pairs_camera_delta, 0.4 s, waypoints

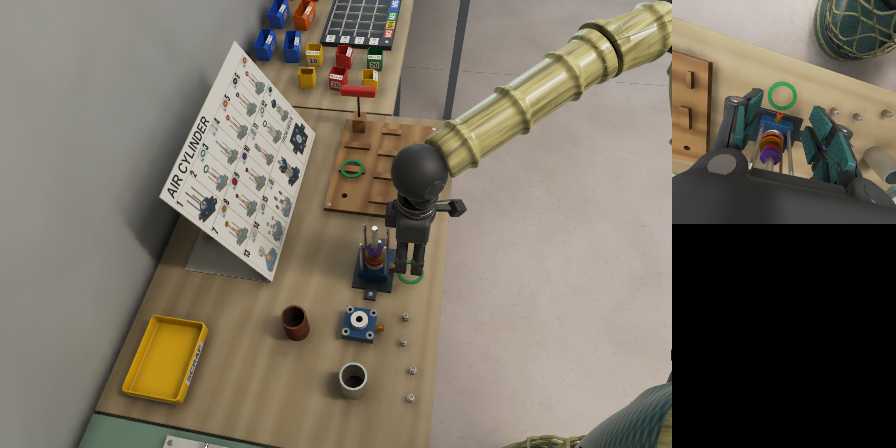R 142 52 961, 7 56 82, -19 82 -54, 62. Base. Camera 921, -7 -56 -83

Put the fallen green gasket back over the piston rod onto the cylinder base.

position x=+8 y=+38 z=+62 rotation rx=-0.4 ry=-2.8 rz=-4.1 | base forward=+0 left=+0 turn_left=+0.0
